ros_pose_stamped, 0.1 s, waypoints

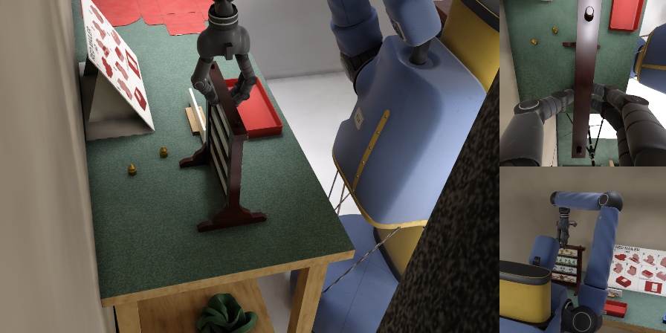R 598 112 304, -4 0 -100, -100 -4 4, 24, tips 0 -24 177, 15 22 178, -15 22 178. Base. Camera 830 1099 1010, -22 -71 -67, -97 24 6
pose: {position: {x: 0.5983, y: 0.1117, z: 0.3043}, orientation: {x: 0.720, y: -0.694, z: -0.014, w: 0.016}}
gripper: {position: 0.0237}
thumb: {thumb_x: 0.0000, thumb_y: -0.0240, thumb_z: 0.1766}
index: {index_x: 0.0152, index_y: 0.0222, index_z: 0.1781}
middle: {middle_x: -0.0152, middle_y: 0.0222, middle_z: 0.1777}
base: {forward: 0.0000, left: 0.0000, turn_left: 0.000}

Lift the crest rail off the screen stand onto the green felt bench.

pose: {position: {x: 0.5961, y: 0.1152, z: 0.3414}, orientation: {x: 0.720, y: -0.693, z: -0.018, w: 0.018}}
gripper: {position: 0.0087}
thumb: {thumb_x: 0.0000, thumb_y: 0.0037, thumb_z: 0.1641}
index: {index_x: 0.0152, index_y: -0.0004, index_z: 0.1701}
middle: {middle_x: -0.0152, middle_y: 0.0027, middle_z: 0.1701}
base: {forward: 0.0000, left: 0.0008, turn_left: 0.000}
